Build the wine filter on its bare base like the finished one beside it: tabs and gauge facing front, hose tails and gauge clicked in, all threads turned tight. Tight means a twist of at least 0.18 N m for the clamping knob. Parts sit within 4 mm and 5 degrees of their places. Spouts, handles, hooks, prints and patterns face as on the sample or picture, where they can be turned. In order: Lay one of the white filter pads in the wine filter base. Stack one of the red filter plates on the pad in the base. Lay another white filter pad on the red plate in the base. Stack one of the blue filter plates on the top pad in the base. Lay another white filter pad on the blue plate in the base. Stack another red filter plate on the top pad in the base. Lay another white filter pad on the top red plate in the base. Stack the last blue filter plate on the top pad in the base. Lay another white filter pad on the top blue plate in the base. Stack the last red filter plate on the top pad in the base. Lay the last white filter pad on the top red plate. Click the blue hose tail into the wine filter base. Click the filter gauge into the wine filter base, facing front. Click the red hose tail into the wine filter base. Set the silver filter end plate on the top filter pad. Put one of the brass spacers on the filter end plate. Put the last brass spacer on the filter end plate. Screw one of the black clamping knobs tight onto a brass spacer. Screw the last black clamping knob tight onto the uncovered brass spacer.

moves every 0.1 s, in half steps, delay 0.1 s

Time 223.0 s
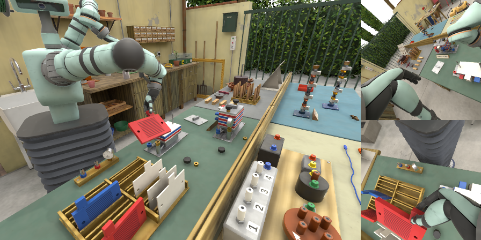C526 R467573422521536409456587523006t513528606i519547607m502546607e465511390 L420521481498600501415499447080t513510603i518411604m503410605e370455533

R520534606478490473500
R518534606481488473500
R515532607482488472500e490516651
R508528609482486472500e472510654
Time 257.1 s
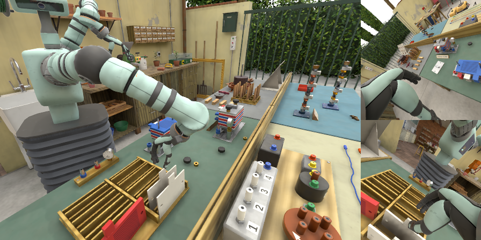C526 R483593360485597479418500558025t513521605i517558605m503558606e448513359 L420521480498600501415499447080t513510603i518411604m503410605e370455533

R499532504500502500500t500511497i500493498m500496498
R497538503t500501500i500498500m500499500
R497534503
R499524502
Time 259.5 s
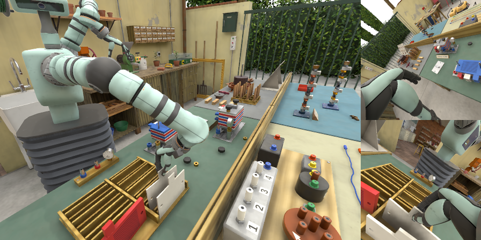C526 R483603361485597479419500559000t513534605i518546606m504546606e451520362 L420521481498600501415499447080t513510603i518411604m503410605e370455533

hold
hold
R496478502
R496460502498500499500
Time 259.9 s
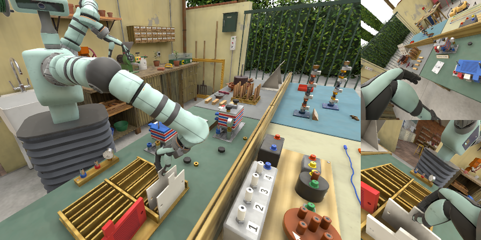C526 R483601361485597479419500559000t513534604i518546605m504546606e451519361 L420521480498600501415499447080t513510603i518411604m503410605e370455533

R495442506495500493500
R494430513490498487500
R494434529486498480500
R493446549481498473500
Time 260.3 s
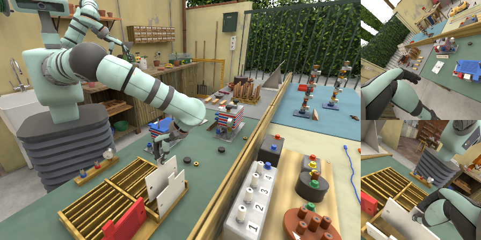C526 R483588364495596472419512557000t513534604i518546605m504546606e444508356 L420521480498600501415499447080t513510603i518411604m503410605e370455533

R492450572479496472500
R492450587479494472500
R491454597479494472500
R489458603482494472500
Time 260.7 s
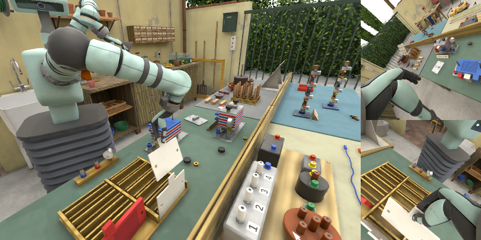C526 R482578382517588456422539549000t513534604i518546605m504546606e440503354 L420521481498600501415499447080t513510603i518411604m503410605e370455533

R486466606482496472500
R483472606482496472500
R481480607482496472500e548498551
R479488603480498470500
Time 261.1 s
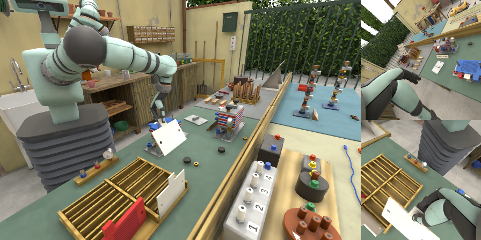C526 R481572402535577447430560540000t513534604i518546605m504546606e445503359 L420521480498600501415499447080t513510603i518411604m503410605e370455533

R478496597482500469500
R478502588482500469500
R476508582482500469500
R475514576482500469500
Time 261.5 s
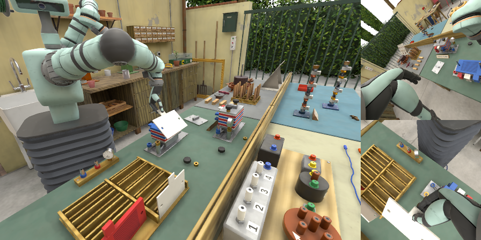C526 R477572422552557436447580528000t513534604i518546605m504546606e458504376 L420521481498600501415499447080t513510603i518411604m503410605e370455533

R475518570482500469500
R476520566482500469500
R476524563482502469500
R476528563482502469500
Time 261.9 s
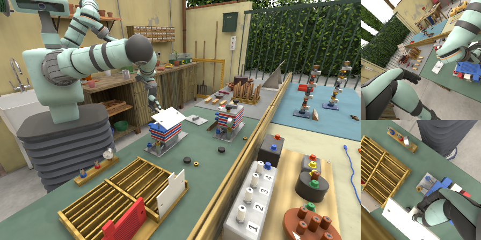C526 R473576438563533429468594515000t513534604i518546605m504546606e466507400 L420521481498600501415499447080t513510603i518411604m503410605e370455533

R473532563480502470500e494520634
R472534568480502470500e477514645
R470532576482502472500e459514648
R470526582485502474500e449524632
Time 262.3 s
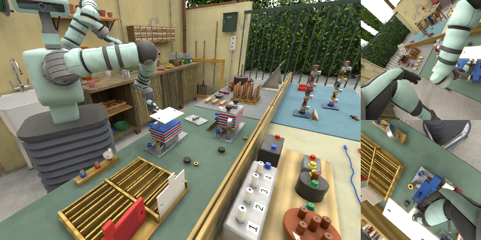C526 R467583452566506425491600500000t513534604i518546605m504546606e465511430 L420521481498600501415499447080t513510603i518411604m503410605e370455533

R476514569490500484500
R484504544495498493500
R493500518
R497498503
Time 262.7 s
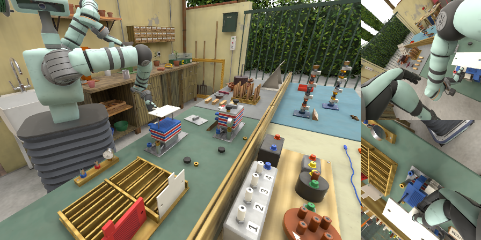C526 R463585466565493424502600493000t513534604i518546605m504546606e456516452 L419521481498600501415499447080t513510603i518411604m503410605e370455533

hold
hold
hold
hold
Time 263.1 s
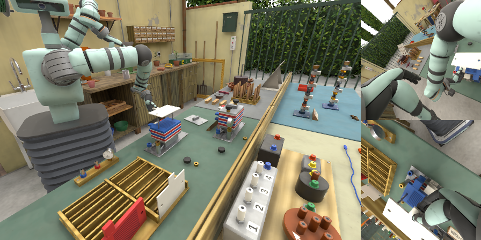C526 R463585465565494425502600494000t513534604i518546605m504546606e456516452 L420521481498600501415499447080t513510603i518411604m503410605e370455533

R498498499
hold
hold
R498498499
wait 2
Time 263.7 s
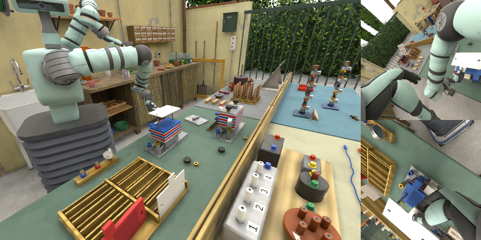C526 R463586465565494425502600494000t513534604i518546605m504546606e456516452 L420521481498600501415499447080t513510603i518411604m503410605e370455533

R496510499504496501500
R494520498506492502500
R497518497504494501500
R498516499
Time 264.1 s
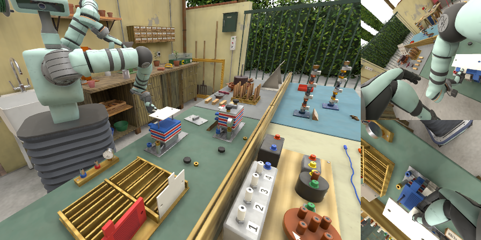C526 R463589465568497427501600496000t513534604i518546605m504546606e456517451 L420521481498600501415499447080t513510603i518411604m503410605e370455533

R498518499
R498520499
R498518499503500505500
R498516499508498512500
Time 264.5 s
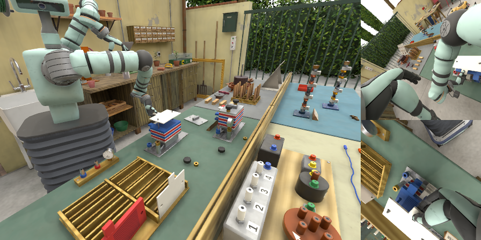C526 R463594465568499427499600498000t513534604i518546605m504546606e457522451 L420521481498600501415499447080t513510603i518411604m503410605e370455533

R498514499511498515500
R498512499510500516500
R500510497510500513500
R500506497508500509500
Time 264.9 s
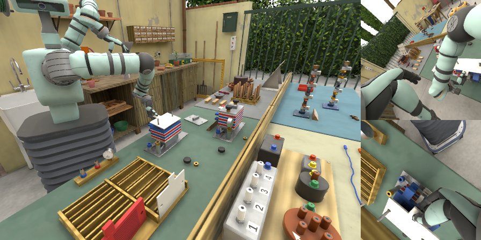C526 R463598465568511428489599504000t513534604i518546605m504546606e459524447 L420521481498600501415499447080t513510603i518411604m503410605e370455533

R497502500
hold
hold
R498496499
Rt499501500i499500501m499500500
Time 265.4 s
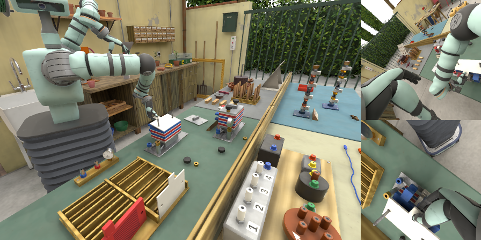C526 R463599465568515428486599507000t513534604i518546605m504546606e460524444 L420521481498600501415499447080t513510603i518411604m503410605e370455533

R498494499i499500500m499500500
Rt500499500i500500499m500501500
R496492502i501501499
R490490505t500499500i501502500m501502500
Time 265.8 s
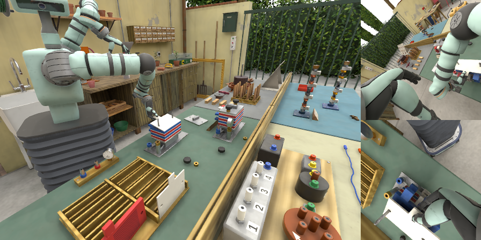C526 R463598465568515428486599507002t513533605i518547605m503547606e460524444 L420521481498600501415499447080t513510603i518411604m503410605e370455533

R486494507t500498500i500503500m501502500
R484500510t500494499i500505500m500505499
R480508512t500488499i500511500m500510499
R476514513t500484500i500515501m499515500
